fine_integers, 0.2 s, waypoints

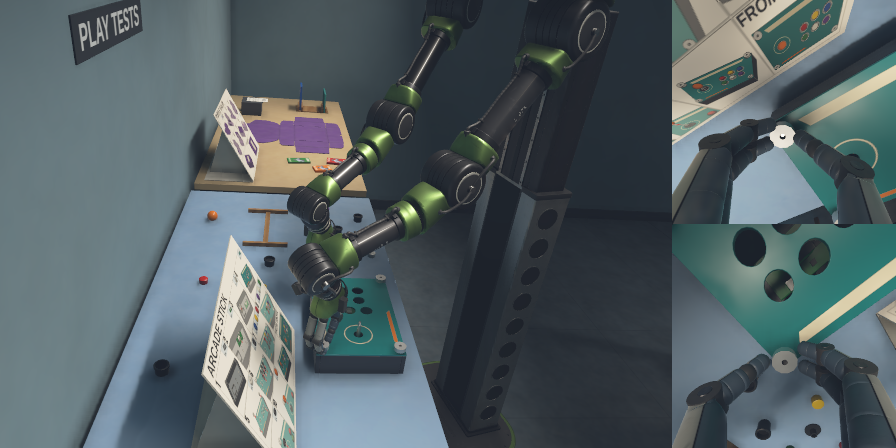R 502 34 80, 0 2 -100, 74 67 1, 30, tips 0 -24 145, 12 23 146, -12 23 147. L 567 297 80, 1 -1 -100, -77 -63 0, 19, tips 0 19 145, 12 -17 146, -12 -17 146. Base. Camera 877 1111 820, -32 -83 -46, -94 32 8
50187,3416,8029,-12679,-28649,-203,2993,0,-2415,14504,1151,2302,14637,-1152,2274,14678,56701,29688,8015,28379,-13453,209,1861,0,1863,14506,1151,-1674,14645,-1152,-1742,14623,0,0,0

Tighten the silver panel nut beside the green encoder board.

50302,3305,8028,-2398,-31370,-26,3032,0,-2468,14577,1151,2335,14645,-1152,2298,14686,56761,29771,8061,22549,-21863,96,361,0,778,14094,1152,-936,14429,-1151,-1036,14406,0,0,0
